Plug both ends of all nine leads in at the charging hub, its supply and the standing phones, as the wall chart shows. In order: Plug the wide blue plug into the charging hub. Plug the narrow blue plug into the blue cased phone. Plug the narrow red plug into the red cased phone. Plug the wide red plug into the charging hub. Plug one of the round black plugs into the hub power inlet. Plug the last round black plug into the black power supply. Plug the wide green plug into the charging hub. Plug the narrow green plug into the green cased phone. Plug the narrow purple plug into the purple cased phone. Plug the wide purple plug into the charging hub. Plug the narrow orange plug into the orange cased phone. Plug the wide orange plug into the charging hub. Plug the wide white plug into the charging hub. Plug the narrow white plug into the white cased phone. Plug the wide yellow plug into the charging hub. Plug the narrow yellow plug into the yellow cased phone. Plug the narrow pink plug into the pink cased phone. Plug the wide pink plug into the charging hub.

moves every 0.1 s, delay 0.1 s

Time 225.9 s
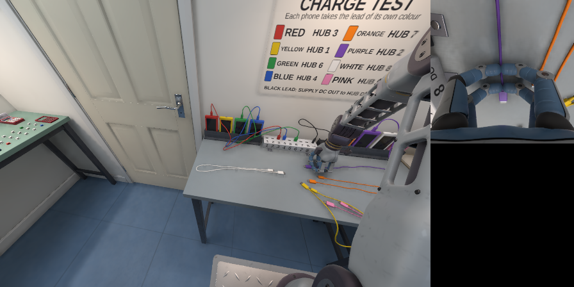C542 R624643360500600500493500400000t518491631i518505630m482508630r482492630e592507309 E509542

R493475506510493494500
R489470510516486489500
R485468514519482485500
R482469517520480484500
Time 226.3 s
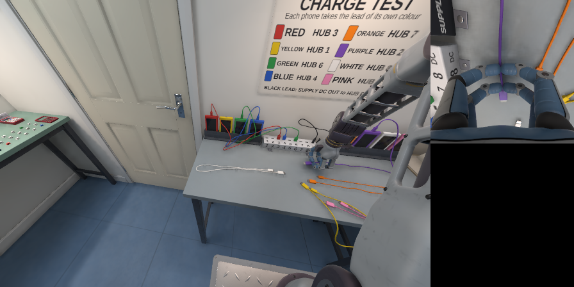C542 R622635362508599513503513401000t518491631i518506631m482508630r482492630e587499304 E509542

R478471520520479484500
R476472522520479483500
R473474525519480482500
R470476527519480482500
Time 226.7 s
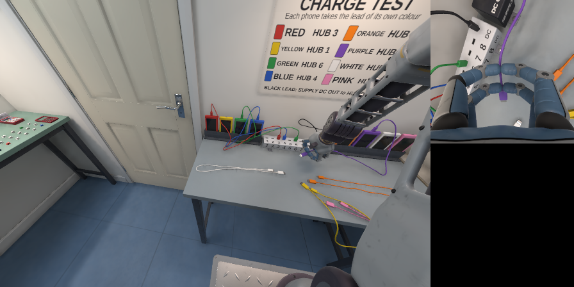C542 R614623371521587544536534413000t518491631i518506631m482508630r482492630e577490296 E509542

R469479528519480482500
R468482529519480481500
R468485530519482481500
R468489530520483480500
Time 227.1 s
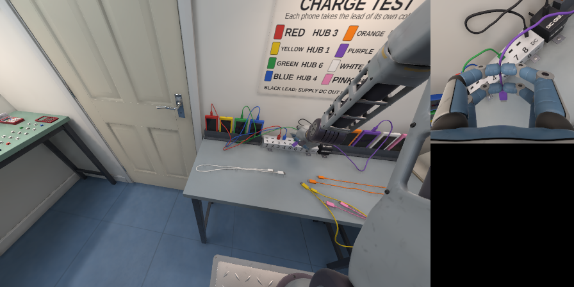C542 R602613383525566570567540438000t518491631i518506631m482508630r482492630e571489297 E509542

R470493528520484480500
R472498527520485479500
R475502525520488479500
R479507523520490479500
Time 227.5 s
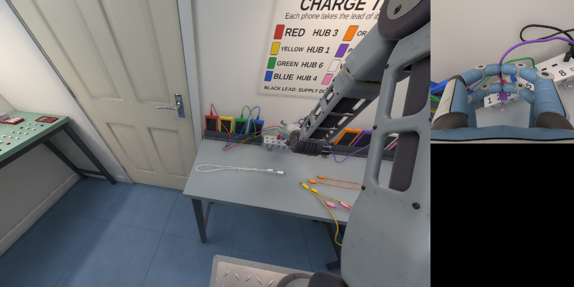C542 R590609395522538590589530465000t518491631i518506631m482508630r482492630e567496308 E509542

R484509519520493480500
R490511515519495482500
R494510510515497485500
R498509506512499489500
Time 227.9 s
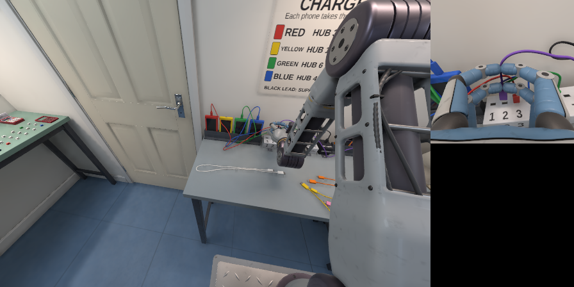C542 R582610403518507598598511481000t518491631i518506631m482508630r482492630e567513324 E509542

R500506503508500493500
R500506502
R500504501
R500504501
